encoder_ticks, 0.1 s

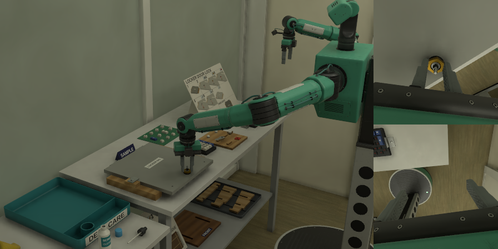R joints 96 82 -77 120 -80 105 -140, 434 -428 1187, 0 0 -100, 0 -100 0, 110. L joints 89 72 -110 85 -89 68 140, 553 573 927, 0 1 -100, -80 -60 -1, 27. Torso joints 723. Base. Camera -286 2186 1887, 43 -82 -38, -89 -46 0
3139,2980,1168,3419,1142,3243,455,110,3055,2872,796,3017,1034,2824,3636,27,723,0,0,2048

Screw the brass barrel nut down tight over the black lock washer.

3139,2980,1169,3419,1142,3243,455,110,3048,2873,803,3016,1035,2826,3483,20,723,0,0,2048
